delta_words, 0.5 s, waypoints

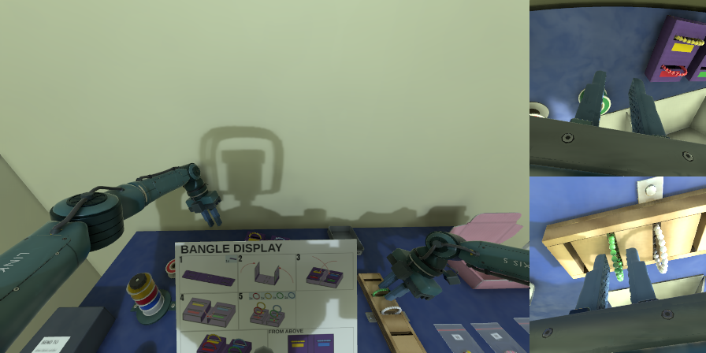R 357 550 272, -37 93 -2, 4 -1 -100, 20. L -188 489 482, 33 93 -16, 91 -36 -20, 26. Base. Camera 602, 0 51 86, 100 0 0

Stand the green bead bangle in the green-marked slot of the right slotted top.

R right 0 close 20 L right 0 B500500500
